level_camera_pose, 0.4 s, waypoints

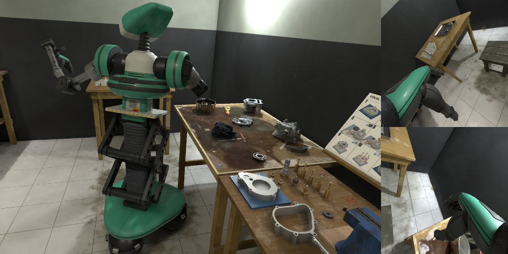R -55 405 1818, 1 100 1, 52 -1 85, 66, tips 15 7 124, 21 87 126, 4 87 125, -12 86 122, -28 92 108. L -846 354 1665, 0 100 0, -27 0 -96, 96, tips 15 12 123, 21 -106 124, 4 -106 125, -13 -107 122, -28 -104 102. Base. Camera 581, 2 39 92, 100 -6 0
R486601704501600501552499585066t500500500i500500500m500500500r500500500l500500500 L288588666500600500473500404096t500500500i500500500m500500500r500500500l500500500 B500500500

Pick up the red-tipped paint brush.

R510606700502600501574498567057t500507500i500497500m500498500r500497500l500492501
